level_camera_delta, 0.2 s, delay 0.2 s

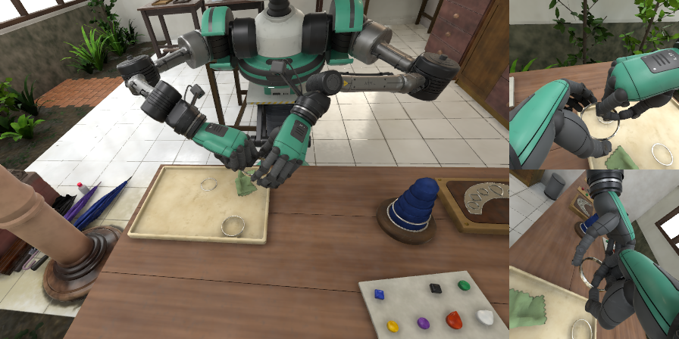R -59 378 385, 20 97 -11, 95 -22 -24, 0, tips 17 38 106, 20 52 107, 7 45 63, -10 43 56, -22 42 51. L -22 367 382, -65 76 3, 10 4 99, 65, tips 15 -6 125, 21 -86 125, 4 -87 125, -13 -87 122, -27 -88 109. Base. Camera 515, -6 70 71, 100 9 0

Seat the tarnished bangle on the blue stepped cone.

R500500500t501505498i501496498m500500500r500500500l501499500 L500500500500500500482t500492500i500506500m500502500r500507500l500506499 B500500500
